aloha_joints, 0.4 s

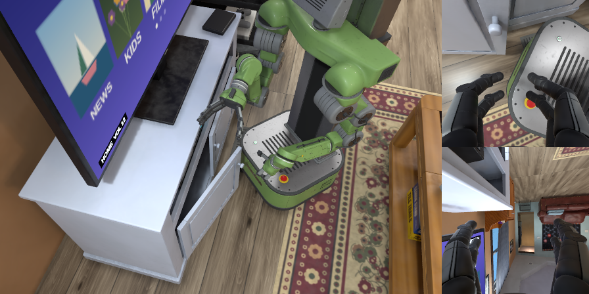R joints -34 -17 68 112 142 112 53, 474 64 820, 78 52 -34, -55 83 0, 126, tips 18 -74 147, 18 74 147, -18 74 147, -18 -74 147. L joints -6 -52 34 118 61 -118 74, 246 90 375, 2 -38 -93, -90 -41 15, 40, tips 19 28 147, 18 -28 147, -18 -28 146, -18 28 146. Torso joints 278. Camera 854 715 1821, -28 -48 -83, -86 50 0
[-0.096, -0.909, 0.593, 2.060, 1.070, -2.051, 1.285, 0.32, 0.019, 0.028, 0.147, 0.018, -0.028, 0.147, -0.018, -0.028, 0.146, -0.018, 0.028, 0.146, -0.598, -0.299, 1.185, 1.950, 2.486, 1.962, 0.928, 1.00, 0.018, -0.074, 0.147, 0.018, 0.074, 0.147, -0.018, 0.074, 0.147, -0.018, -0.074, 0.147, 0.278]

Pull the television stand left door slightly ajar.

done
